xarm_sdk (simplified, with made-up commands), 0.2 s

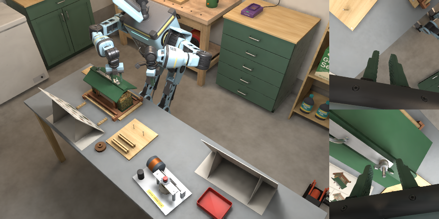R 481 104 241, 0 0 -100, -78 62 0, 44. L 402 369 316, 0 0 -100, -84 -54 0, 20. Base. Camera 1304 1346 1440, -50 -49 -72, -68 73 -3
right.set_servo_cartesian([481.3, 103.7, 240.8, -179.9, -0.1, -128.7])
right.set_gripper_position(344)
left.set_servo_cartesian([402.4, 368.6, 316.3, -179.7, 0.1, -57.3])
left.set_gripper_position(155)
base.move(0.0, 0.0, 0.0)

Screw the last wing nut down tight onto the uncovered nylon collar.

right.set_servo_cartesian([481.4, 103.6, 240.5, -179.9, 0.0, -126.5])
left.set_servo_cartesian([402.6, 368.5, 316.4, -179.7, 0.1, -57.3])
base.move(0.1, 0.0, 0.0)
